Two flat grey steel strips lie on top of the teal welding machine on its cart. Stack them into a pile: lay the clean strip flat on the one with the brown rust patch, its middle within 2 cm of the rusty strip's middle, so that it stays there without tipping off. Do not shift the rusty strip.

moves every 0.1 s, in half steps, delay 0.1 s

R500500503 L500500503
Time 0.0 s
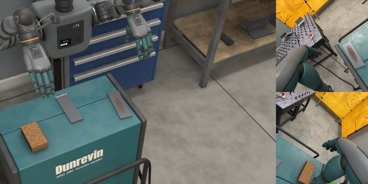C545 R447770529500600500551500414096t515488623i521606624m504606625r487607622l472604602e392768572 L524784598500600500449500586096t515512623i521394624m504394625r487393622l472396602e547764670

hold
Li501500500r500511501l500502501
Li502500500m501500500r500542494l502524507
Li502500500m502500500r502563467l506554496
Lr503551448l507561468
Lr502523457l505538455
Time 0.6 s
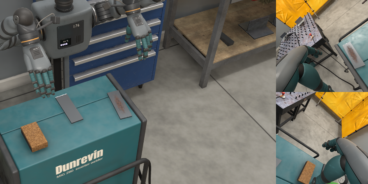C545 R447770529500600500551500414096t515488623i521606624m504606625r487607622l472604602e392768572 L524785598500600500448500586096t515512623i523395624m505394625r488438613l474423609e548764670

Ll501511465
Ll500500486
Li501502501r500499495l500499494
L490502497500506500500t500494501i501509501m500506500
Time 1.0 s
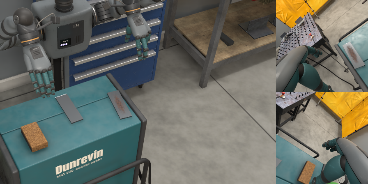C545 R447770529500600500551500414096t515488623i521606624m504606625r487607622l472604602e392768572 L524785598500600500448500586096t515512623i523394624m506394625r490461570l478462563e548764670

L475508487500516500500t500489501i500514501m500512500
L460512477500526500500t500489501i500512500m500512500
L449516471500532500500t500488500i500510500m500512500
L446518468499534502500t500487500i500510500m500512500
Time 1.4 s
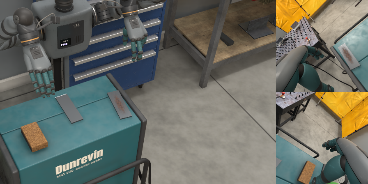C545 R447770530500600500551500414096t515488623i521606624m504606625r487607622l472604602e392768572 L519786595500600500459500591081t515502624i524408626m506404625r490460566l478461560e547764666

L444520467497536500500i500504500m500510500
R499498504 L447520467498536499500i500504500m500505500
L449520468500536500500t500496500l501500499e491506461
L446520468499536502500t500489499i500507499m500504499r500500497l501500498e489508463
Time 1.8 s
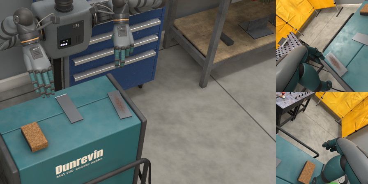C545 R447770529500600500551500414096t515488623i521606624m504606625r487607622l472604602e392768572 L507791587500600500485500599059t515490624i524416626m506417625r490460566l478461560e546766658

L446522468499536502500t500498500i500501500m500502500r500500499l501500500e490514458
L449524468500536500500t500502500i500499500m501500500r500500501e489516454
L450526469500534500500l500500501e486516454
L449526471499534502500m500499500
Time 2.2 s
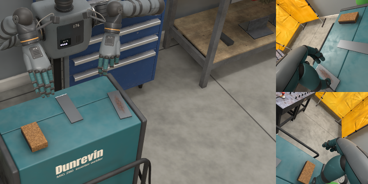C545 R447770529500600500551500414096t515488623i521606624m504606625r487607622l472604602e392768572 L495796579500600501513499599052t515486624i524419625m506419625r490460565l479461559e543768649

L449526471499536502500
L449528471499536502500
L450530469499536502500
L452534470497536500500
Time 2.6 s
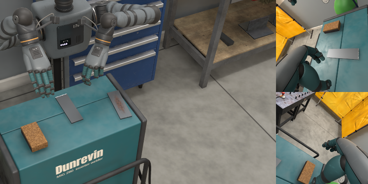C545 R447770529500600500551500414096t515488623i521606624m504606625r487607622l472604602e392768572 L483802572500600501540499592055t515488624i524418625m506418625r490460566l479461560e539773639

L453536472497536500500
L456538474500534500500
L458540475500534500500
L461542478499534502500
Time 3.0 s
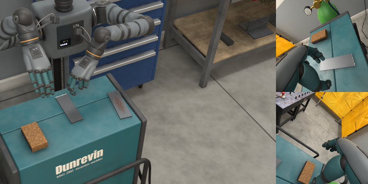C545 R447770529500600500551500414096t515488623i521606624m504606625r487607622l472604602e392768572 L473810565500600500563499578055t515488624i524418625m506418625r490460566l479461560e533779629

L467544483499532502500e472532469
L476540488497528500500
L484532492498522499500
L490522497500514500500
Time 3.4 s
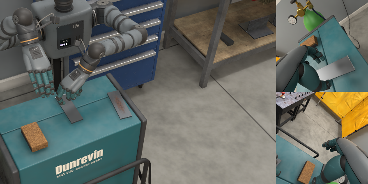C545 R447770529500600500551500414096t515488623i521606624m504606625r487607622l472604602e392768572 L465820560500600500580500560055t515488624i524418625m506418625r490460566l479461560e527786622

hold
hold
hold
hold
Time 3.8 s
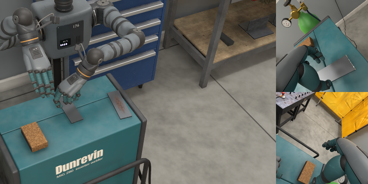C545 R447770529500600500551500414096t515488623i521606624m504606625r487607622l472604602e392768572 L463823559500600500584500554055t515488624i524418625m506418625r490460566l479461560e525789620

hold
L503498505
hold
L501498506
hold
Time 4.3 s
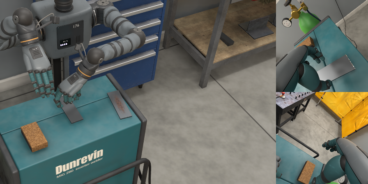C545 R447770529500600500551500414096t515488623i521606624m504606625r487607622l472604602e392768572 L464822559500600500584500555055t515488624i524418625m506418625r490460566l479461560e526789621

hold
L500516500
L501532498500498500500
L500536500
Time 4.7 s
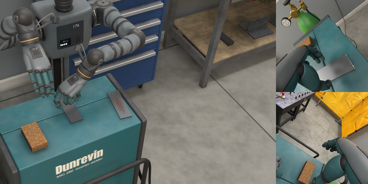C545 R447770529500600500551500414096t515488623i521606624m504606625r487607622l472604602e392768572 L464825559500600500584500555055t515488624i524418625m506418625r490460566l479461560e526789620

L500530503
L500524503
L500516503
hold
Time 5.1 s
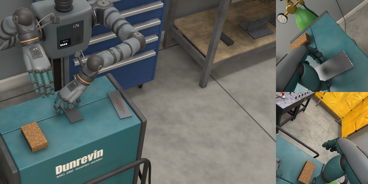C545 R447770529500600500551500414096t515488623i521606624m504606625r487607622l472604602e392768572 L464831558500600500583500555055t515488624i524418625m506418625r490460566l479461560e526793620

Li500499500
Lt500501500
hold
Lt500497500i500503500m500502500
L502506504t500495500i500505500m500504500
L502504504
Lt500495500i500505500m500505500
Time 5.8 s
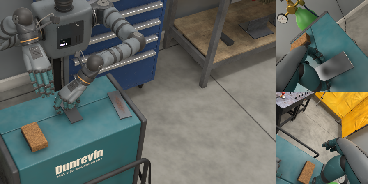C545 R447770529500600500551500414096t515488623i521606624m504606625r487607622l472604602e392768572 L464831558500600500583500555053t515488624i524419625m506419625r490460566l479461560e526793620

L502506504t500500501i500505500m500504500
Li500505500m500504500
Li500505500m500504500
Lt500501500i500505500m500499500
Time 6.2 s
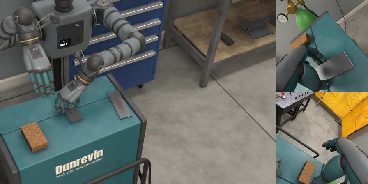C545 R447770529500600500551500414096t515488623i521606624m504606625r487607622l472604602e392768572 L464831558500600500583500556047t515487625i524425625m506424625r490460566l479461560e526793620

Li500502500
L503502505t501487498i499505499m500505499r500500498l500500499
L503498505t502474495i499511498m500512497r500500497l500500497
Lt503466491i498516496m500516495l501500497
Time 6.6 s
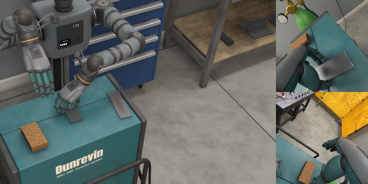C545 R447770529500600500551500414096t515488623i521606624m504606625r487607622l472604602e392768572 L463831558500600500583500555048t515488625i524426626m506424625r490460566l479461560e526793620

L500498503t502476495i499513497m500512497r500500497
Li499508498r500500497l501499497
Lt502480495
L501508506t502478495i499508498m499510497r500500497l500500498
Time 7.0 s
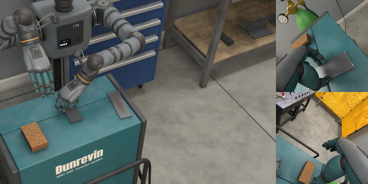C545 R447770529500600500551500414096t515488623i521606624m504606625r487607622l472604602e392768572 L464830558500600500583500556033t515479624i524432625m506428625r490460562l479461556e526793620

L501514506t502477494i499509498r500499497l500500498
L502516504t502476493m499511496l500500498
Lt502475493i499510497m500512496r500499498l500499498
hold
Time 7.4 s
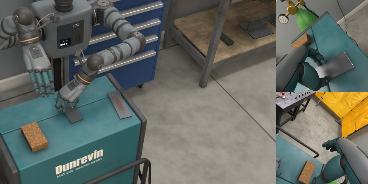C545 R447770530500600500551500414096t515488623i521606624m504606625r487607622l472604602e392768572 L464830558500600499583501556033t515478624i523431625m506428625r490459559l479460553e526793620

Li499511497r500499498l500499499
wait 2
L502508504t502474492r499499499l500499499
L502498504
L502480504
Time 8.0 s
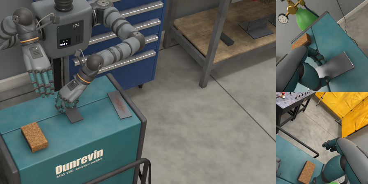C545 R447770530500600500551500414096t515488623i521606624m504606625r487607622l472604602e392768572 L464830558500600500583500556033t515478624i523432625m506428625r490458557l478459552e526793620

L503458505e496474502
L515440510
L535438514500502500500
L563458518499506502500
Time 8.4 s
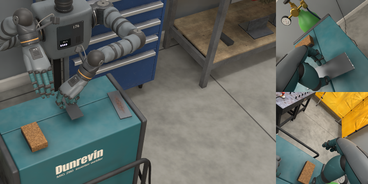C545 R447770529500600500551500414096t515488623i521606624m504606625r487607622l472604602e392768572 L465823559500600500583500555033t514478624i524431625m507428625r489457556l478458551e526789621

L587480520499506502500
L597494521500504500500
L596498522501504498500e539506535
L593498523501506498500
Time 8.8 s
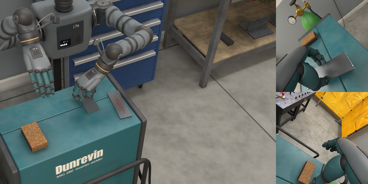C545 R447770529500600500551500414096t515488623i521606624m504606625r487607622l472604602e392768572 L480817562500600500585501553033t514478624i524431625m507428625r489457556l478458551e535789628

L590496523500506500500
L580498522500504500500
L573500519500504500500
L558508515
